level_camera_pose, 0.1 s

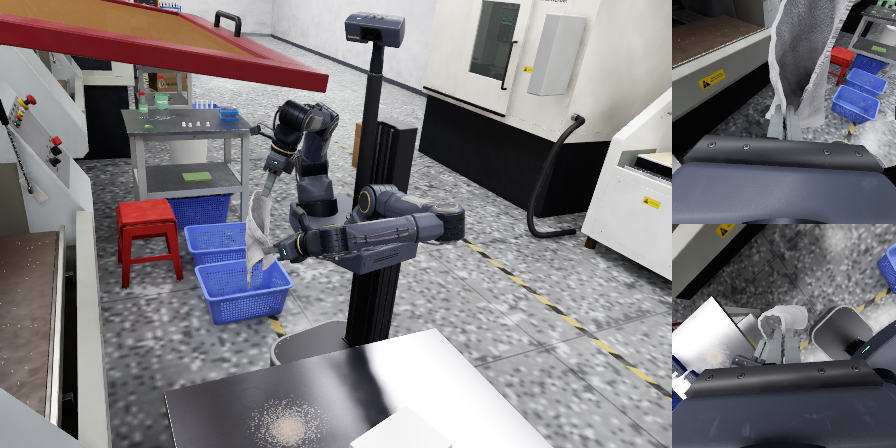R -143 520 1266, -30 95 -2, 11 6 99, 2. L -126 664 1208, -78 43 46, 53 4 85, 3. Camera 1686, 4 43 90, 100 -9 0
R464630566470595498511506599002 L468666552422543546553504585003

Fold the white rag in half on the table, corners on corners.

R469631563468594489495510599000 L475664547427549547556505583000
